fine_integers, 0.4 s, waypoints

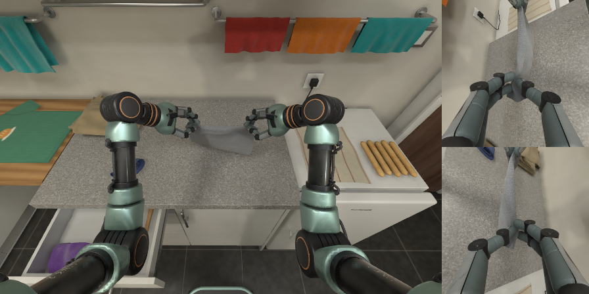R 589 -95 387, 47 57 -67, 82 0 58, 0, tips 0 -6 144, 12 4 146, -12 9 146. L 593 89 389, 47 -58 -67, -81 1 -58, 0, tips 0 8 147, 12 -8 147, -12 -11 147. Base. Head 0 50. Camera 131 0 837, 64 0 -77, 0 -100 0
58910,-9530,38732,18178,22152,12763,0,0,-606,14383,1152,436,14638,-1152,926,14600,59340,8944,38884,-17994,22345,-12789,10,0,763,14658,1152,-798,14745,-1151,-1114,14668,0,0,0,-3,8793

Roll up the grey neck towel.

58039,-9782,43565,16840,22103,14274,0,0,2083,12685,1151,-1943,13292,-1151,-1279,13431,58073,8777,43710,-16649,22288,-14288,0,0,-2625,12415,1152,1802,13280,-1151,1400,13358,-13,17,0,-1,8794
